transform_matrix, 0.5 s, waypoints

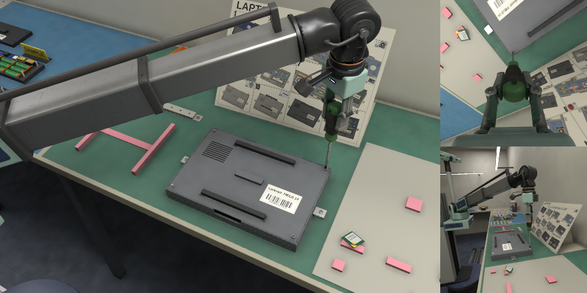R 597 -736 202, 0 -1 -100, 54 84 0, 31. Base. Camera -59 -847 820, 58 35 -74, 46 -88 -6
matrix: -0.842 0.540 0.003 0.597 0.540 0.842 -0.005 -0.736 -0.005 -0.003 -1.000 0.202; gripper: 0.031
base: 0.000 0.000 0.000

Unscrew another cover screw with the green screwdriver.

matrix: -0.667 -0.745 0.001 0.593 -0.745 0.667 -0.001 -0.735 0.000 -0.001 -1.000 0.201; gripper: 0.022
